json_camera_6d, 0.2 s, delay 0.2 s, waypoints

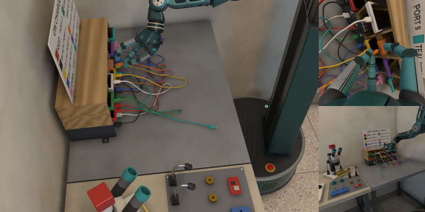R -120 -161 1286, -70 63 33, -62 -77 15, 24, tips 0 -5 158, 36 21 152, -12 7 156. Base. Camera 1058, -6 -62 -78
{"arm": {"position": [-0.120, -0.161, 1.286], "rotation": [-0.353, 0.101, -0.930, -0.620, -0.770, 0.151], "gripper": 0.024, "thumb": [0.000, -0.005, 0.158], "index": [0.036, 0.021, 0.152], "middle": [-0.012, 0.007, 0.156]}, "base": [0.000, 0.000, 0.000]}

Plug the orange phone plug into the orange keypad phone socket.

{"arm": {"position": [-0.123, -0.161, 1.286], "rotation": [-0.353, 0.102, -0.930, -0.620, -0.770, 0.151], "gripper": 0.008, "thumb": [0.000, 0.000, 0.156], "index": [0.036, 0.021, 0.152], "middle": [-0.006, 0.004, 0.153]}, "base": [0.000, 0.000, -0.001]}
